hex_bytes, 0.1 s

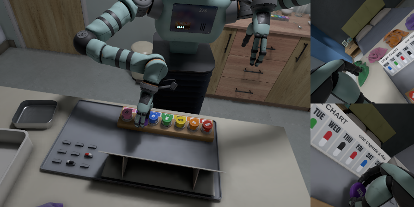R 4 619 534, 0 100 -1, -41 -1 -91, 33, tips 13 16 105, 18 61 105, 3 63 105. L 302 330 569, 0 100 0, 0 0 100, 81, tips 13 10 103, 18 -89 104, 3 -90 105. Base. Camera 721, 5 70 71, 100 -7 0

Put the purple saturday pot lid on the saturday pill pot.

79376280C7FF801709C66800800800800800800800800800800800800800800800000800800800800800800800800800800800800
